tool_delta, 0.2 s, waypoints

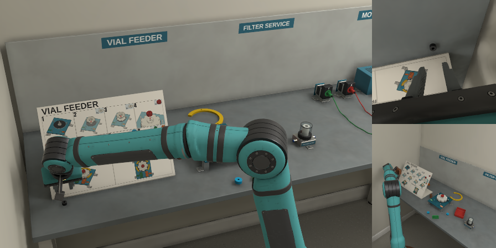R -367 943 1128, -16 88 45, -94 0 -34, 34. Camera 1012, 1 53 85, 100 -2 0

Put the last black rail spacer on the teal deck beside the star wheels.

R517508530498501497500
